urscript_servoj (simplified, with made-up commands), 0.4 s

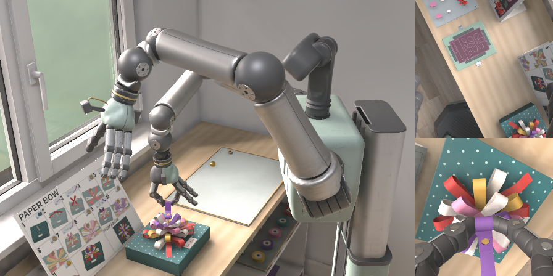R joints 108 39 -117 111 -73 11 -24, 477 -210 162, -6 -2 -100, -100 -6 6, 10, tips 0 -15 144, 23 93 137, 0 13 146, -23 90 140. L joints 155 14 -132 86 -79 37 -94, 589 197 550, 37 23 -90, 52 -85 0, 126, tips 0 76 145, 23 -74 147, 0 -74 147, -23 -74 147. Torso joints 729. Base. Camera 338 1318 1167, 0 -89 -45, -100 0 -1
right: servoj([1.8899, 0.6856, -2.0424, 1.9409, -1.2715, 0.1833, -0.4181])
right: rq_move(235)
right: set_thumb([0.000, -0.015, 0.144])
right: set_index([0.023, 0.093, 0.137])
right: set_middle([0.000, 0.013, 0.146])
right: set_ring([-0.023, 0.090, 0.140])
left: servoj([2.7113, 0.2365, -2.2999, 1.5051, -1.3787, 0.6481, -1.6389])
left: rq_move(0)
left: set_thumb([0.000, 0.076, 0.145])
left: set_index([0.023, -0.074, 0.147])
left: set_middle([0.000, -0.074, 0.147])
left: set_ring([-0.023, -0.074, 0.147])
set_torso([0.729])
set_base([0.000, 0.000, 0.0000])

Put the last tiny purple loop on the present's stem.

right: servoj([1.8822, 0.6819, -2.0409, 1.9348, -1.2661, 0.1799, -0.4188])
right: rq_move(255)
right: set_thumb([0.000, -0.012, 0.144])
right: set_middle([0.000, 0.008, 0.144])
right: set_ring([-0.023, 0.094, 0.136])
